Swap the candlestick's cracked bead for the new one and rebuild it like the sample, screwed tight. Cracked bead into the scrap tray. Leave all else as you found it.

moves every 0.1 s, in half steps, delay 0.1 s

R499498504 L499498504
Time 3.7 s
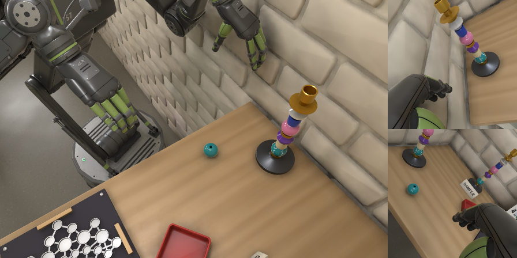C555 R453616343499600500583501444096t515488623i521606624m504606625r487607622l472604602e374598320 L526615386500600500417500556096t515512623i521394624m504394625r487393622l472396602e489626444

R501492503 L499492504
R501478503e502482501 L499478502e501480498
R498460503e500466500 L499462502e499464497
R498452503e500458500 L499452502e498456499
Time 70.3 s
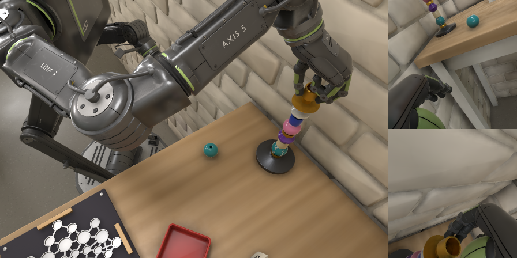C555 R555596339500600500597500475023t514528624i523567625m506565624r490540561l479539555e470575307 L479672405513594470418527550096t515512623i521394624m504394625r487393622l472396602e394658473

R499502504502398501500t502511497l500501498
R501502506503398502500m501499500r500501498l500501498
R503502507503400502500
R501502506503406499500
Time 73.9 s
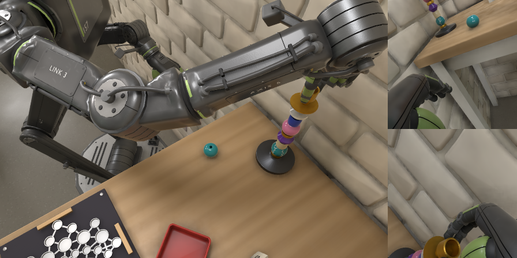C555 R555595338500600500556500583024t516528624i524566625m506567625r490541557l478541552e476575315 L479672405513594470418527550096t515512623i521394624m504394625r487393622l472396602e394658473

R495490504500496500500r500501499
hold
hold
hold
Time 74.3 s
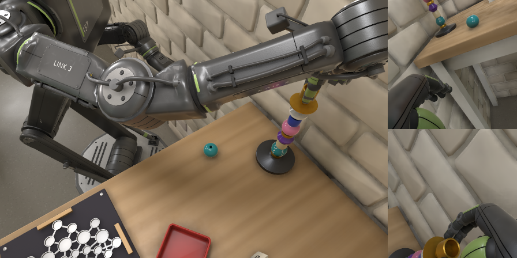C555 R555594338500600500549500587024t516528624i524566625m506567625r490542556l478541551e477574317 L479672405513594470418527551096t515512623i521394624m504394625r487393622l472396602e394658473

R498496506t499508498i500497499m500497499
R497500505t500503500i500499500m500499500
R496502502t500499500i500501500m500501500
R498502503500506500500
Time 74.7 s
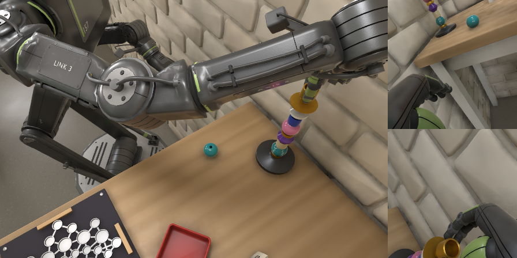C555 R555594339500600500549500587024t515527624i524566625m506566625r490542556l478541551e477575317 L479672405513594470418527550096t515512623i521394624m504394625r487393622l472396602e394658473

R498500503499534502500t500498500i500504500m500503500
R499498502497564501500t500497500i500505500m500505500e462512446
R497496501498582499500t501495499i500505500m500506500r500500503l500500503
R496496502499592497500r500499504l500499503
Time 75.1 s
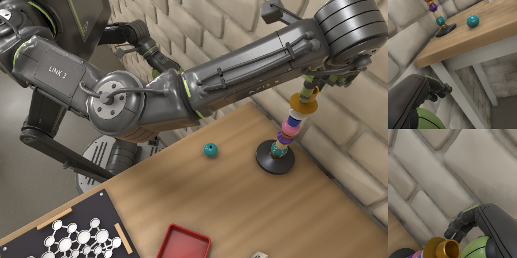C555 R555595339499600500563501577030t515524625i524569625m506569625r490542556l478541551e473577311 L479672405513594470418527550096t515512623i521394624m504394625r487393622l472396602e394658473

R498498503499598497500t500497500i500502500r500500505l501498506
R499496504501600498500r500499505
R499496504500600500500t500511500i500489500m500489500r500498506l501499505
R499498504500600500500t500504500i500499500m500499500r500499504l500500502
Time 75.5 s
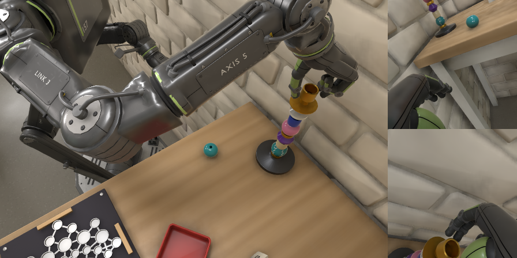C555 R554595339500600500599500510039t515519624i524573625m506574625r490542562l479539557e468576305 L479672405513594470418527550096t515512623i521394624m504394625r487393622l472396602e394658473

R499498502498578499500t500503500i500497500m500497500l500500502e522478529
R499500502498538499500t500498500i500495500m500495500
R497500501t500499500i500495500m500495500
R496500502i500495500m500495500
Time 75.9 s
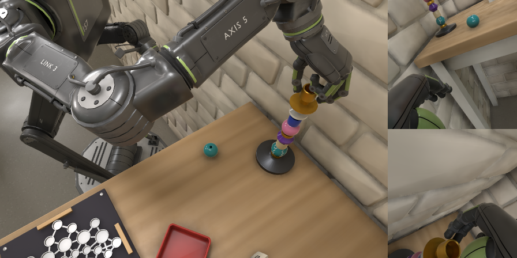C555 R555595339500600500591499458029t515524624i524567625m506568625r490541566l479539560e471572309 L479672405513594470418527550096t515512623i521394624m504394625r487393622l472396602e394658473

R496496502502478501500t500504499i499499499m500499499l500500499
R498494503501438503500t500508499i499497499m500498499r500500498l500500498
R498492503501410503500t501512498i499495499m500496498r500500497l501500497
R495492504502400501500i499495499r500500497
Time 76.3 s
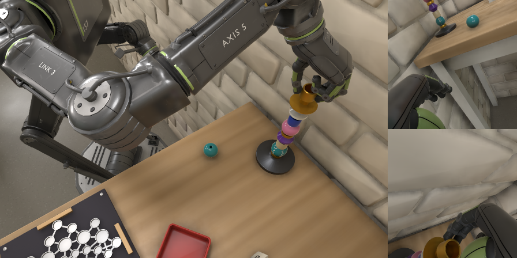C555 R555595339499600500597501478025t515525624i524565625m506565625r490541566l479539559e470573307 L479672405513594470418527550096t515512623i521394624m504394625r487393622l472396602e394658473

R498492503503400499500t500511498i499493498m500494498r500500497l501501497
R498492503501400498500i499492498m500493498r500500497
R498492503501404498500r500500497l500500498
R498494503503410499500i499493498r500500497l500500498
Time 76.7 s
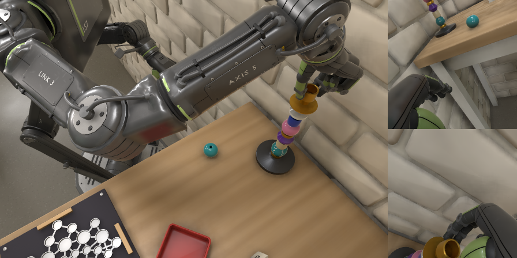C555 R555595339499600500587501549023t516527624i524564625m507565625r490541561l479540555e470577307 L479672405513594470418527550096t515512623i521394624m504394625r487393622l472396602e394658473

R498498503502422501500
R498496503500454500500i499494498m499495498r500501497l500501498
hold
R497496501498498499500
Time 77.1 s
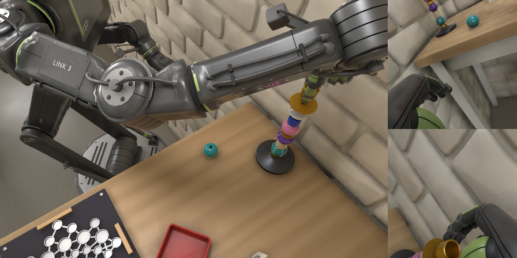C555 R555594339499600500550500587023t515526625i524563625m506564625r490541558l479540553e477574317 L479672405513594470418527550096t515512623i521394624m504394625r487393622l472396602e394658473

Rt501510498i499496499m500496499r499501499l500501498
Rt501508498m500497499l500501499
Rr500501499
R498496503
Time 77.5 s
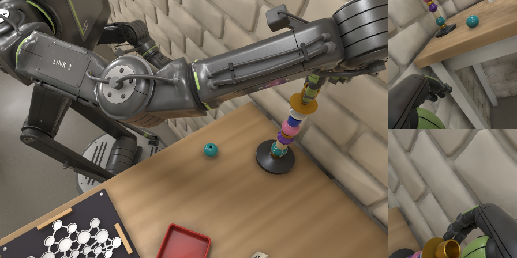C555 R555594339500600500549500587023t515526625i524564625m506564625r490542557l478542551e478574318 L479672405513594470418527551096t515512623i521394624m504394625r487393622l472396602e394658473

R496488502
R496480502
R498476503
R496476507
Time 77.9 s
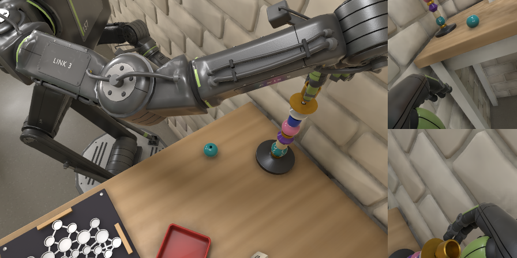C555 R555592339500600500549500587023t515526624i523564625m506565625r490542556l478542551e478573318 L479672405513594470418527550096t515512623i521394624m504394625r487393622l472396602e394658473

R487478515
R477480530500502500500e487500479
R466488547500510500500e475516462
R460496555500522500500e469522453
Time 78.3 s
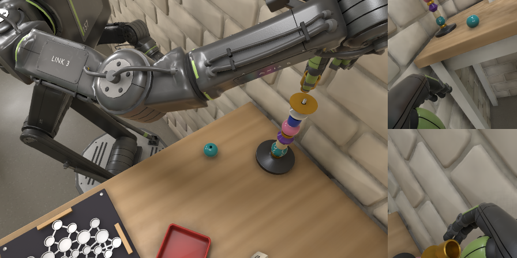C555 R553588342500600500550500587023t515526624i523564625m506565625r490542556l478542551e477571317 L479672405513594470418527550096t515512623i521394624m504394625r487393622l472396602e394658473

R468502544500536500500
R479510527500548500500t501510498m500496499
R487522520501552498500t501511497i500495498m500495498r499501500
R488530518501552498500t501512497i499494498
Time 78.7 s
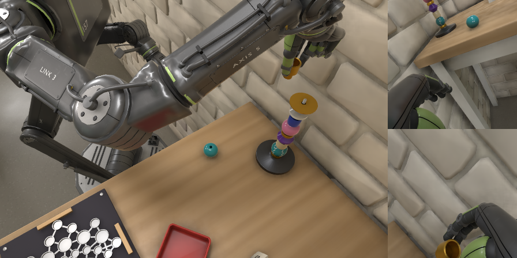C555 R546589351500600500570501572023t515526624i523564625m506564625r490542556l478542551e470575307 L479672405513594470418527551096t515512623i521394624m504394625r487393622l472396602e394658473

R487546520500552500500
R487560520500552500500i499494499r500500499
R487572520500552500500
R486576517501552498500
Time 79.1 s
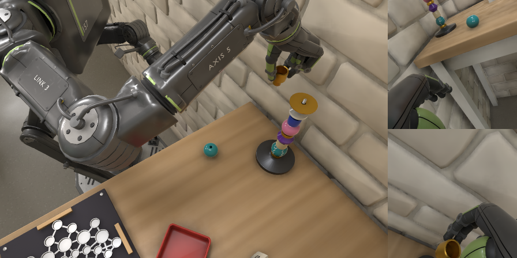C555 R544597354500600500590500544023t515526624i524564625m506564625r490543556l478542551e466579302 L479672405513594470418527550096t515512623i521394624m504394625r487393622l472396602e394658473

R485578519501552498500e499522497
R486576517498552499500e506516509
R487576520498552499500
R487580520500552500500
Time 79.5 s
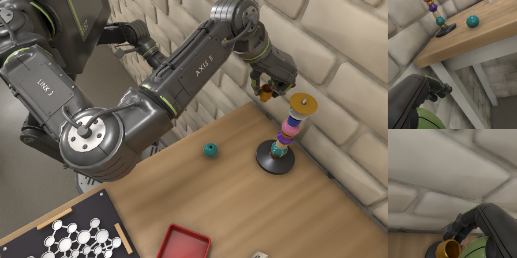C555 R541617358500600500600500502023t515526624i524564626m506564625r490543556l478542551e466584302 L479672405513594470418527551096t515512623i521394624m504394625r487393622l472396602e394658473

R487580520500552500500
R487582520500548500500
R489584517500538500500
R492580509500528500500e513536523
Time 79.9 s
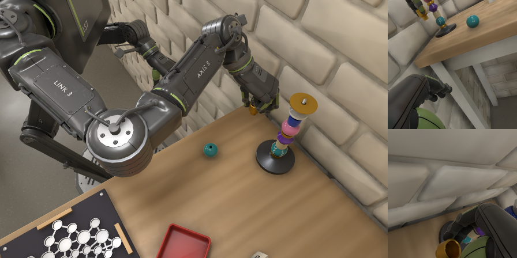C555 R538635362500600500594500465023t515526624i524564626m506564625r490543556l478542551e470593308 L479672405513594470418527550096t515512623i521394624m504394625r487393622l472396602e394658473

R494564506498514499500
R495542504498504499500
R497520501
hold
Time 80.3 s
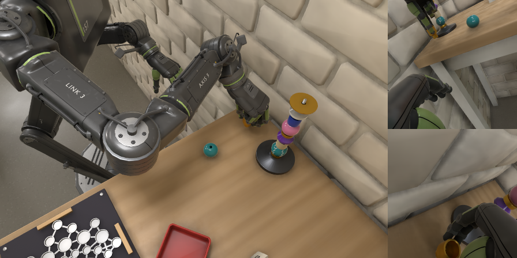C555 R537649363500600500588500453023t515526624i524564626m506564625r490543556l478542551e472599311 L479672405513594470418527550096t515512623i521394624m504394625r487393622l472396602e394658473

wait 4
R499496502
hold
hold
hold
R499500502
R499506502
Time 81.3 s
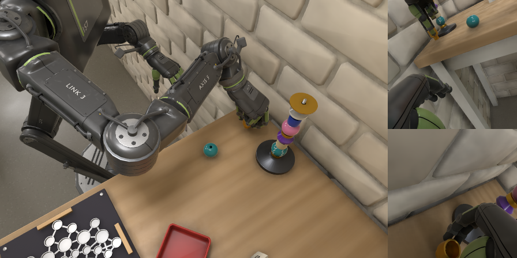C555 R537651363500600500588500453023t515526624i524564626m506564625r490543556l478542551e472600311 L479672405513594470418527550096t515512623i521394624m504394625r487393622l472396602e394658473

R497508501
R497508501
R498506499
R499504502
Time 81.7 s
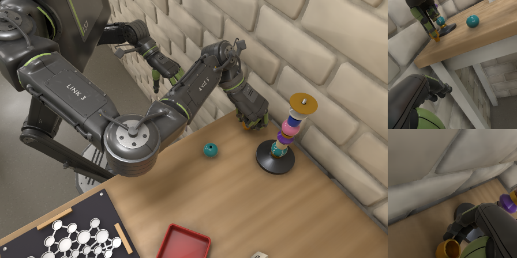C555 R538653362500600500588500453023t515526624i524564626m506564625r490543556l478542551e472601311 L479672405513594470418527550096t515512623i521394624m504394625r487393622l472396602e394658473

R499504502
R497504501
R497504501
R498502503
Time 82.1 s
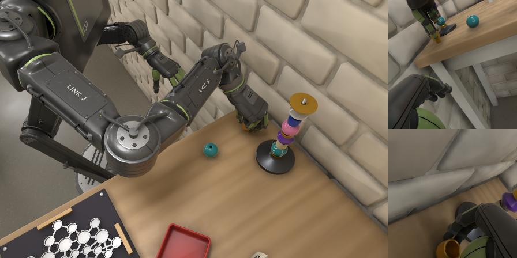C555 R538654362500600500588500453023t515526624i524564626m506564625r490543556l478542551e472601311 L479672405513594470418527550096t515512623i521394624m504394625r487393622l472396602e394658473

R498502503
R497504501
R499496502
R498496503
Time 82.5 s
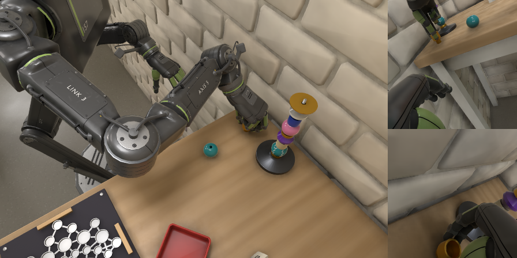C555 R538655362500600500588500453023t515527624i524564626m506565625r490543556l478542551e471602311 L479672405513594470418527550096t515512623i521394624m504394625r487393622l472396602e394658473

hold
hold
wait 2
R497496501t501508498i499495498m500496499
Rt500503500i500498500m500499500
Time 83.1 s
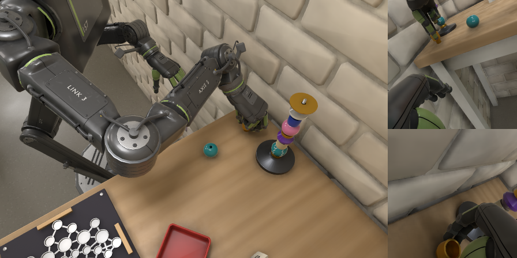C555 R538654362500600500588500453023t515527624i524564626m506565625r490543556l478542551e472602311 L479672405513594470418527550096t515512623i521394624m504394625r487393622l472396602e394658473

Rt500499500i500501500m500501500
R499496502t500497500i500503500m500503500
Rt500495500i500505500m500505500
Rt501492500i500510500m500509500r500498504l501498502
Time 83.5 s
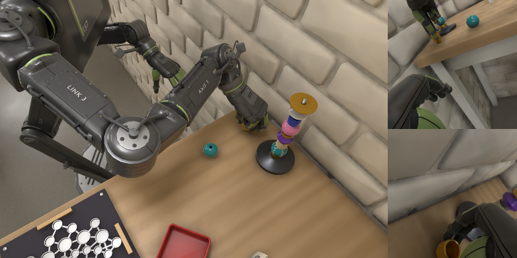C555 R538654362500600500588500453026t514525624i524565626m506566626r490543556l478542551e472602311 L479672405513594470418527550096t515512623i521394624m504394625r487393622l472396602e394658473

Rt501496500i500508500m500507500r500499504l500499503
Ri500504500r500498507l500498506
R499492502
R499476502r500500504l500500503
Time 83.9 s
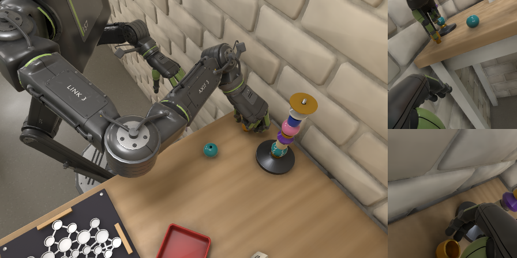C555 R538654362500600500588500453041t515519624i524575626m506575626r490541560l478540555e472602311 L479672405513594470418527550096t515512623i521394624m504394625r487393622l472396602e394658473

R499454502t500493500i500508500m500507500r500500502l501500502
R499428497t500484500i500516500m500515500r500500502
R502410494500498500500
R506398492500494500500r500500501l500500501e501450491
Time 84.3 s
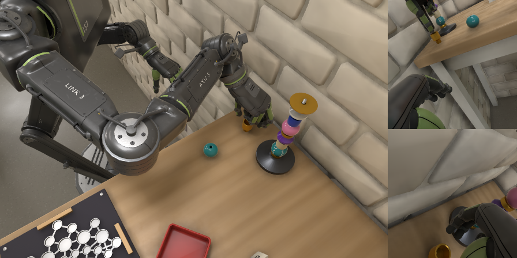C555 R538645362500600500588500453055t515512625i524582626m506582626r490540565l479539559e472598310 L479672405513594470418527550096t515512623i521394624m504394625r487393622l472396602e394658473

R506394492500492500500e502446494
R507394490500492500500m500501500e502444497
R507396490500494500500
R507394490500494500500
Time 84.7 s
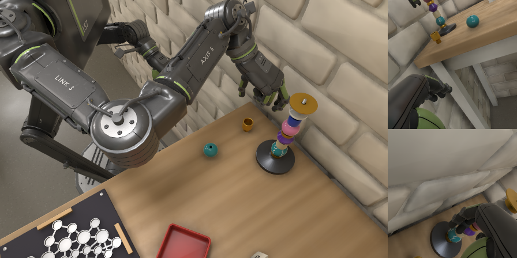C555 R539626360501600500590499457072t515503624i524590626m506590626r490540566l478539559e472587309 L479672405513594470418527550096t515512623i521394624m504394625r487393622l472396602e394658473

R507392490500492500500
R508394488500492500500
R511402483500488500500
R525424463500478500500
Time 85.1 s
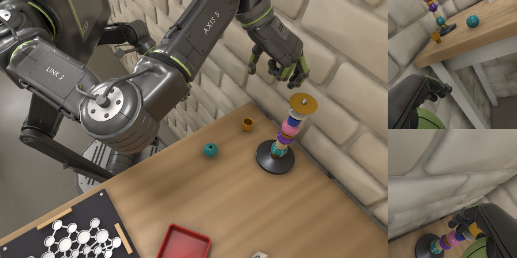C555 R542600357501600500593499462072t515503624i524590626m506590626r490540566l478539559e472577310 L479672405513594470418527550096t515512623i521394624m504394625r487393622l472396602e394658472

R537456445498468499500
R545502434499462497500
R542532434499462497500e478524471
R531534451499470497500
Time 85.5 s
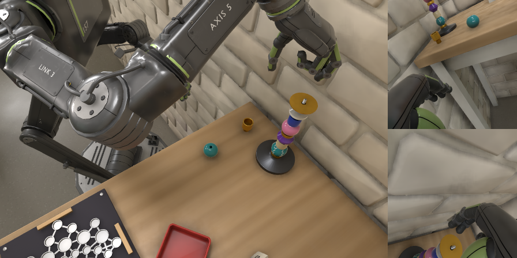C555 R549591346501600500599499484072t515503624i524590626m506590626r490540566l478539559e470574307 L479672405513594470418527550096t515512623i521394624m504394625r487393622l472396602e394658472

R519522472499482497500
R507510490501492498500
R500500500
hold
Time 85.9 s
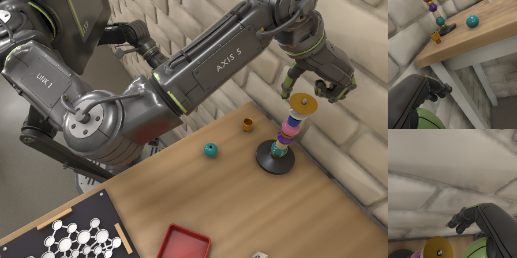C555 R555596338502600500600498499072t515503624i524590626m506590626r490540566l478539559e468578304 L479672405513594470418527550096t515512623i521394624m504394625r487393622l472396602e394658473

R499498502498500499500
R499502502t500505500i500496500m500496500
R498514503
R497524505
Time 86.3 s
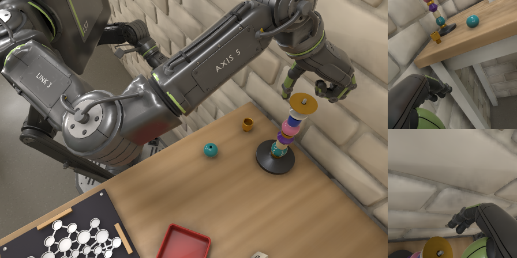C555 R555596338503600500600497499072t515503624i524590626m506590626r490540566l478539559e467578304 L479672405513594470418527550096t515512623i521394624m504394625r487393622l472396602e394658473

R497528505t500504500m500498500
R498522506t500501500m500499500
R498512503
Rt500499500
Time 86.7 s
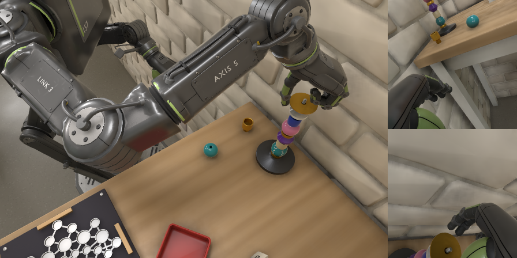C555 R555602339503600500600497499062t515509624i524586626m506586626r490540566l478539559e467581303 L479672405513594470418527551096t515512623i521394624m504394625r487393622l472396602e394658473

hold
Rt500505500i500493500m500492500
Ri500489500m500490500
Rt500505500m500495500
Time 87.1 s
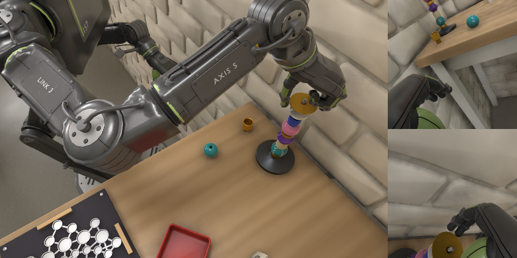C555 R554603339503600500600497499056t515511624i524582626m506581626r490540566l478539559e467581303 L479672405513594470418527550096t515512623i521394624m504394625r487393622l472396602e394658473

Rt500499500
Rt500505500i499500499m500498499
Rt500509500i499499500m500496499r500500497l501500497
hold
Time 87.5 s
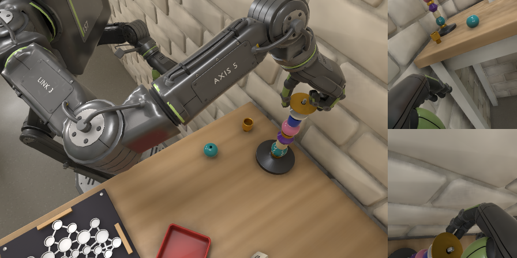C555 R555603339503600500600497499052t515512624i524578625m506578625r490540566l478539559e467581303 L479672405513594470418527550096t515512623i521394624m504394625r487393622l472396602e394658473

Rt500508499i500496499m500496499r500500497
Ri500495499m500495499r500500497l500500498
Rl500500498
Ri500497500r500500497l500501498
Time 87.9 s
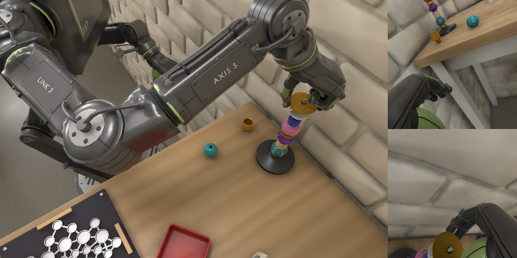C555 R554603339503600500600497499050t515513624i524578625m506578625r490540562l479539556e467581303 L479672405513594470418527550096t515512623i521394624m504394625r487393622l472396602e394658473

R498492503
R498482503r500501498l500501498
R499472502
R499466502
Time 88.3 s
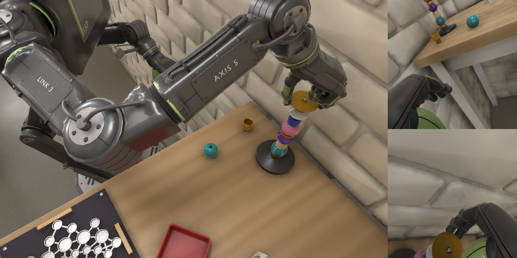C555 R554601339503600500600497499050t515513624i524578625m506578625r490541559l478541553e467581303 L479672405513594470418527550096t515512623i521394624m504394625r487393622l472396602e394658473

R496466507i499497500r500501499l500501499
R485470519
R471480536
R450496556500506500500
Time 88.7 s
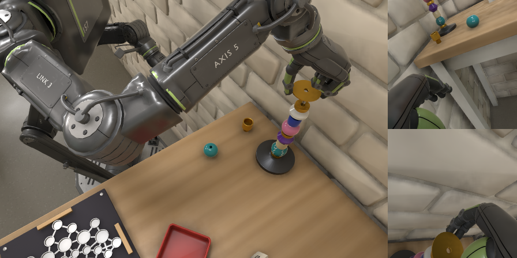C555 R553595341503600500600497499050t515513624i524578626m506578625r490542558l478542552e468578304 L479672405513594470418527550096t515512623i521394624m504394625r487393622l472396602e394658473

R441518566500514500500e494502494
R449556558498530499500e499514497
R461584544500542500500e510526507 Le500498500
R470598538500546500500e518534517
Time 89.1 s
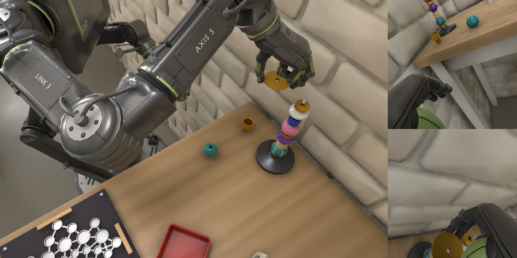C555 R543600352503600499599497487050t515513624i524578626m506578625r490542558l478542552e467579303 L479672405513594470418527551096t515512623i521394624m504394625r487393622l472396602e394658473

R472598534499544502500
R477590528500534500500
R485582519500524500500
R492566509500512500500
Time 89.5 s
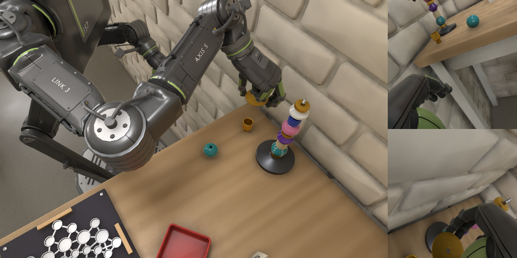C555 R537624359503600499590497456050t515513624i524578626m506578625r490542558l478542552e471587307 L479672405513594470418527550096t515512623i521394624m504394625r487393622l472396602e394659472

R495544504500504500500
R496520502
hold
hold
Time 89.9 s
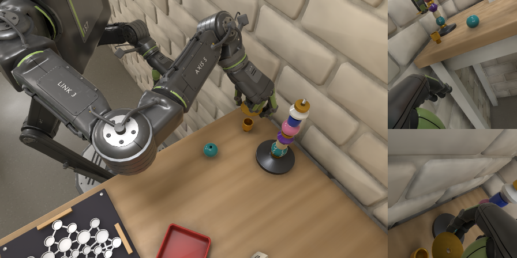C555 R536633360502600499588497452050t515513624i524578626m506578625r490542558l478542552e471593308 L479672405513594470418527550096t515512623i521394624m504394625r487393622l472396602e394659472

R499510504
R502526508
R505546511e505516511
R506560513e503522509
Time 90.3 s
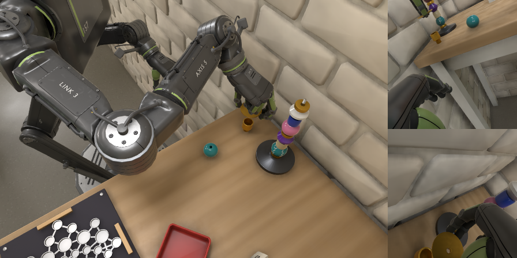C555 R536636360502600499588497453050t515513624i524578626m506578625r490542558l478542552e471595309 L479672405513594470418527550096t515512623i521394624m504394625r487393622l472396602e394659472

R504558512
R498548506
R499528502
R497518501t501506500m500497500
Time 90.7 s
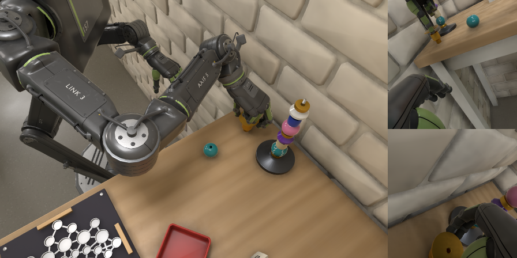C555 R537649362502600499588498453050t515513624i524578626m506578625r490542558l478542552e472600311 L479672405513594470418527550096t515512623i521394624m504394625r487393622l472396602e394658472

R499510502t500502500i500499500m500499500
R499504502t500499500i500501500m500501500
Rt500497500i500504500m500503500
Rt500495500i500506500m500505500
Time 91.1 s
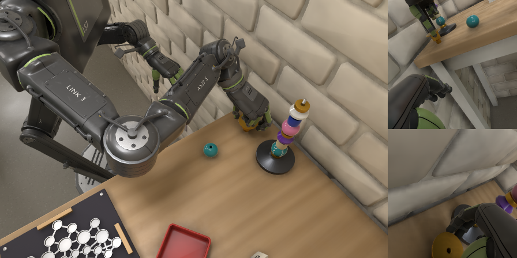C555 R538651362502600499588498453053t515511624i524579626m506579626r490542558l478542552e472601311 L479672405513594470418527550096t515512623i521394624m504394625r487393622l472396602e394658472

Rt500493500i500509500m500508500r500500502l500499502
Rt500496500i500506500l501498505
Rt500499500r500499506l500499504
R497494501t500495500i500506500m500506500l500500503
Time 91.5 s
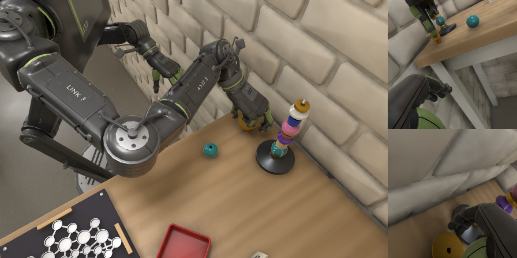C555 R538651362502600499588498453066t515506624i524587626m506586626r490542559l478540554e472601311 L479672405513594470418527550096t515512623i521394624m504394625r487393622l472396602e394658472

R496478502t500484499i500517499m500517500r500499505l500500502
R494458506t500483499i500517499m500518500r500500502
R490432515r500500502
R486412522l500500501e514456507
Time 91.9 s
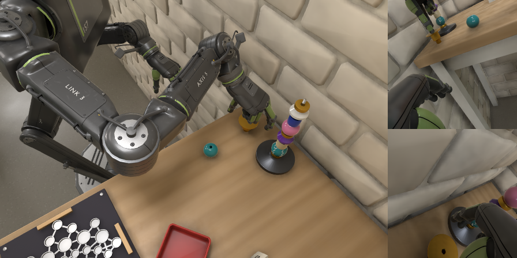C555 R537645363502600499588498452096t515489623i524605625m506604626r490540565l478540558e472600311 L479672405513594470418527550096t515512623i521394624m504394625r487393622l472396602e394658472

R479402527e517450511
R478404529e515454513
R484426523l501499501
R490450515
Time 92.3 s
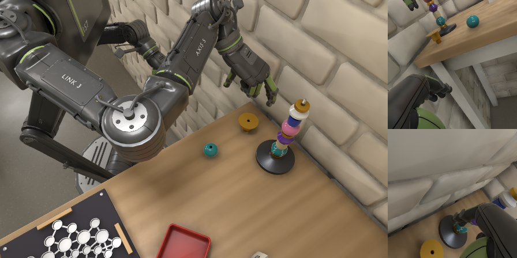C555 R533625368503600499588497453096t515488623i524604625m506606626r490541566l478540559e475590313 L479672405513594470418527550096t515512623i521394624m504394625r487393622l472396602e394658472

R494474508
hold
hold
hold
hold
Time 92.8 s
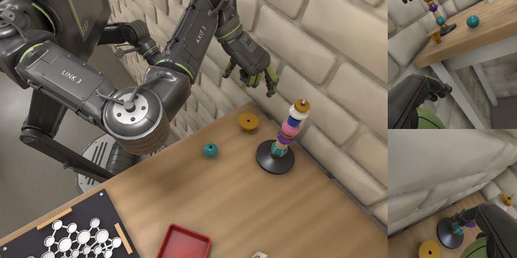C555 R532621369502600499588497453096t515488623i524604625m506606626r490540566l479539560e476587314 L479672405513594470418527550096t515512623i521394624m504394625r487393622l472396602e394658472

hold
R497500501
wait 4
Rm500499500
Ri497502499m499482499
Ri494502499m499455486
